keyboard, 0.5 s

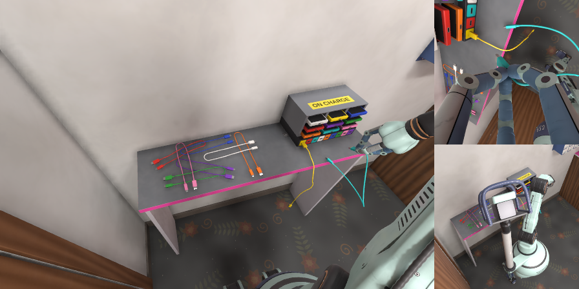R 479 507 406, -26 91 31, 6 34 -94, 0, tips 0 -7 146, 10 4 147, -7 2 145. Base. Head -15 50. Camera 1524, 0 77 64, 100 0 0

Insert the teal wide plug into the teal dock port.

> a15 f102 w56 i20 e3 j15 x1
